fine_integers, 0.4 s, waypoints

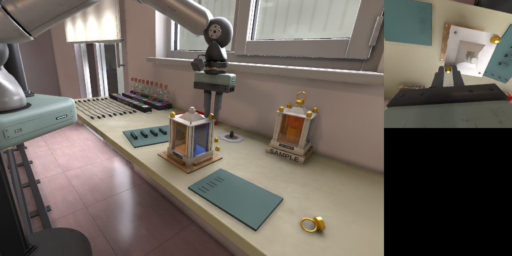R 622 197 889, 0 0 -100, -95 30 0, 20. Base. Camera 715 -400 1052, -23 91 -33, 96 26 5
62214,19716,88865,-18614,25302,14,1961,0,0,0

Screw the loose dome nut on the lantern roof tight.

62128,19694,88920,-27705,14812,-5,1961,-13,8,-1
